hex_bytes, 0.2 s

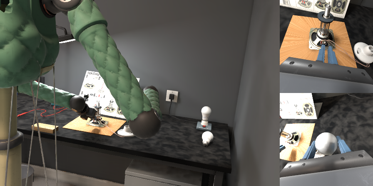R 70 507 1681, -8 67 74, 100 6 5, 64. L -232 593 1725, 34 61 71, 90 0 -43, 11. Base. Camera 659, 2 23 97, 100 -8 0

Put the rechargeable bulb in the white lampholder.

83065E83D83197C74982D800800800800800800E6D800800800
